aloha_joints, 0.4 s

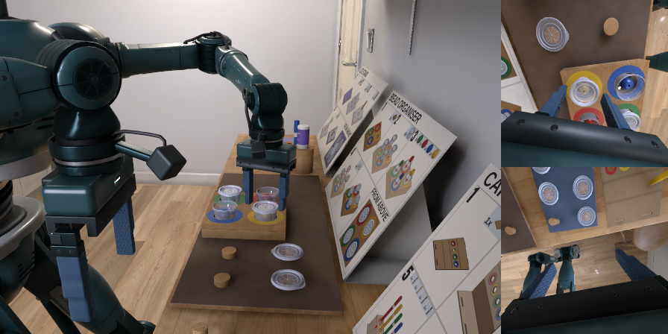R joints 112 85 -100 131 -82 97 -134, 315 -334 979, 1 1 -100, 0 -100 -1, 110. L joints 94 29 -104 95 -87 77 134, 469 100 877, -1 -1 -100, -93 36 0, 64. Torso joints 359. Base. Camera 498 -728 1240, -7 94 -33, 100 7 0
[1.641, 0.499, -1.817, 1.656, -1.516, 1.350, 2.344, 0.58, 1.947, 1.489, -1.753, 2.290, -1.423, 1.685, -2.333, 1.00, 0.359, 0.000, 0.000, 0.000]

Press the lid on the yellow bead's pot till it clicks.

[1.648, 0.500, -1.811, 1.656, -1.509, 1.360, 2.343, 0.58, 1.947, 1.488, -1.753, 2.290, -1.423, 1.685, -2.333, 1.00, 0.359, 0.000, 0.000, 0.000]
